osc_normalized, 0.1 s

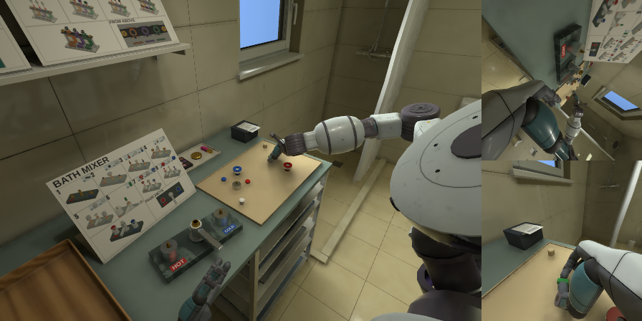R 820 -478 818, 53 15 -83, 27 -96 0, 1, tips 24 42 133, 27 71 136, 9 55 85. L 503 178 972, 7 -85 52, -45 44 78, 119, tips 21 14 152, 30 -130 154, 6 -130 154. Base. Camera 236 388 1504, 56 -61 -56, -75 -67 -1

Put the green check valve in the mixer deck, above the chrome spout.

[0.002, -0.001, 0.014, -0.029, 0.089, -0.001, 1.00, 0.000, 0.000, 0.000, 0.000, 0.000, 0.000, 0.000, 0.000, 0.000, 0.000, 0.000, 0.000, 0.000, 0.000, 0.000, -1.00, 0.000, 0.000, 0.000, 0.000, 0.000, 0.000, 0.000, 0.000, 0.000, 0.000, 0.000, 0.000]
